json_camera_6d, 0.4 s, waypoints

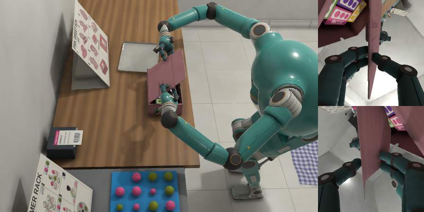R 43 -221 1754, 6 83 -56, 63 40 66, 31, tips 0 -24 145, 12 23 146, -12 24 146. L 43 -83 1611, 1 -59 81, -64 -62 -45, 0, tips 0 8 142, 12 -10 145, -12 -9 145. Base. Camera 2094, 3 -67 -74
{"right": {"position": [0.043, -0.221, 1.754], "rotation": [-0.771, 0.397, 0.498, 0.633, 0.400, 0.663], "gripper": 0.031, "thumb": [0.000, -0.024, 0.145], "index": [0.012, 0.023, 0.146], "middle": [-0.012, 0.024, 0.146]}, "left": {"position": [0.043, -0.083, 1.611], "rotation": [-0.769, 0.512, 0.382, -0.639, -0.624, -0.450], "gripper": 0.000, "thumb": [0.000, 0.008, 0.142], "index": [0.012, -0.010, 0.145], "middle": [-0.012, -0.009, 0.145]}, "base": [0.000, 0.000, 0.000]}

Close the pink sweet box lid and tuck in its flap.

{"right": {"position": [0.045, -0.224, 1.764], "rotation": [-0.858, 0.189, 0.478, 0.514, 0.306, 0.801], "gripper": 0.021, "thumb": [0.000, -0.019, 0.144], "index": [0.012, 0.020, 0.146], "middle": [-0.012, 0.020, 0.145]}, "left": {"position": [0.055, -0.074, 1.624], "rotation": [-0.859, 0.430, 0.277, -0.511, -0.709, -0.486], "gripper": 0.000, "thumb": [0.000, -0.006, 0.135], "index": [0.012, 0.006, 0.137], "middle": [-0.012, 0.004, 0.139]}, "base": [0.000, 0.000, 0.000]}
